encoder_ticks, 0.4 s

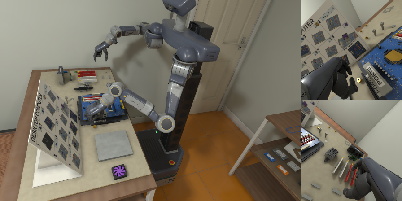R joints 92 89 -88 117 73 -59 30, 430 -350 182, 0 0 -100, 100 0 0, 40, tips 15 9 124, 15 84 125, 6 44 74, -10 40 66, -21 39 59. L joints 45 42 -67 99 24 -79 27, 538 176 72, 0 0 -100, -100 8 0, 1, tips 18 -34 103, 19 -57 103, 6 -43 72, -10 -40 64, -22 -40 58. Torso joints 541. Base. Camera 598 972 797, -35 -73 -58, -93 34 14
3090,3060,1052,3374,2879,1373,2384,40,15,9,124,15,84,125,6,44,74,-10,40,66,-21,39,59,2563,2521,1290,3176,2322,1150,2355,1,18,-34,103,19,-57,103,6,-43,72,-10,-40,64,-22,-40,58,541,0,0,2048

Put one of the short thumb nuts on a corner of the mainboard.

3089,3061,1053,3374,2879,1371,2384,40,16,9,124,16,85,125,6,44,74,-10,40,66,-21,39,59,2564,2471,1267,3142,2244,1187,2395,15,17,-26,107,17,-68,108,6,-43,74,-10,-41,67,-21,-39,59,541,0,0,2048
